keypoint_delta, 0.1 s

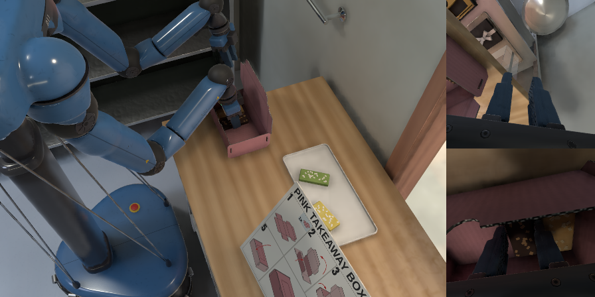R 1 1153 903, 16 99 6, -34 0 94, 37. L -5 1067 1095, 26 96 -12, 42 0 91, 25. Base. Camera 1178, -3 83 56, 100 3 0

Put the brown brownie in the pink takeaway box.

R500500500503501492497500508 L500500500 B500500500
